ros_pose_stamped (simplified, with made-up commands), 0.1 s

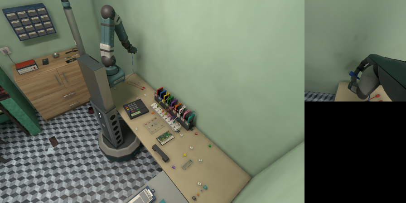R 446 174 364, 8 58 -81, 87 -43 -23, 0, tips 20 36 106, 18 58 107, 6 45 62. Base. Camera -541 -1028 1249, 51 46 -73, 68 -73 1
pose: {position: {x: 0.4459, y: 0.1736, z: 0.3637}, orientation: {x: -0.825, y: -0.474, z: -0.187, w: 0.244}}
gripper: {position: 0.0002}
thumb: {thumb_x: 0.0196, thumb_y: 0.0364, thumb_z: 0.1063}
index: {index_x: 0.0185, index_y: 0.0581, index_z: 0.1072}
middle: {middle_x: 0.0064, middle_y: 0.0451, middle_z: 0.0620}
base: {forward: 0.0000, left: 0.0000, turn_left: 0.000}

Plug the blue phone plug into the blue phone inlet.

pose: {position: {x: 0.4326, y: 0.1993, z: 0.4077}, orientation: {x: -0.809, y: -0.500, z: -0.184, w: 0.250}}
gripper: {position: 0.0000}
thumb: {thumb_x: 0.0206, thumb_y: 0.0504, thumb_z: 0.0983}
index: {index_x: 0.0215, index_y: 0.0451, index_z: 0.0992}
middle: {middle_x: 0.0064, middle_y: 0.0451, middle_z: 0.0630}
base: {forward: -0.0001, left: 0.0000, turn_left: 0.000}
